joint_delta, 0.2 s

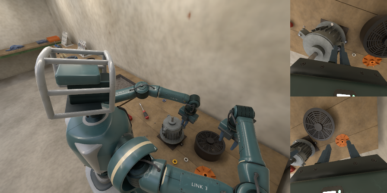R joints 89 63 -81 93 -89 98 -140, 476 -361 253, 0 1 -100, -16 -99 -1, 50. L joints 93 -21 -110 40 -72 90 -118, 485 -106 171, -9 16 -98, 6 -98 -17, 9. Torso joints 442. Base. Camera -29 -423 869, 46 64 -61, 76 -64 -10

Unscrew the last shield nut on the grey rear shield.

R500499500498500500499500 L500500491503504494644491 B500500500
